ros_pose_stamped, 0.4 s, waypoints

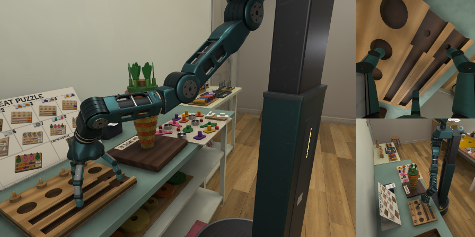R 243 536 805, 0 0 -100, -97 -24 0, 145, tips 0 -81 152, 70 40 152, -70 40 152. Base. Camera -354 741 1185, 69 -66 -30, -70 -72 -3
pose: {position: {x: 0.2434, y: 0.5365, z: 0.8047}, orientation: {x: 0.787, y: -0.617, z: -0.002, w: 0.002}}
gripper: {position: 0.1449}
thumb: {thumb_x: 0.0000, thumb_y: -0.0807, thumb_z: 0.1523}
index: {index_x: 0.0701, index_y: 0.0405, index_z: 0.1520}
middle: {middle_x: -0.0698, middle_y: 0.0403, middle_z: 0.1520}
base: {forward: 0.0000, left: 0.0000, turn_left: 0.000}

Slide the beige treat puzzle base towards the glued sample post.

pose: {position: {x: 0.2435, y: 0.5364, z: 0.7928}, orientation: {x: 0.787, y: -0.617, z: -0.002, w: 0.000}}
gripper: {position: 0.1448}
index: {index_x: 0.0703, index_y: 0.0411, index_z: 0.1523}
middle: {middle_x: -0.0697, middle_y: 0.0398, middle_z: 0.1521}
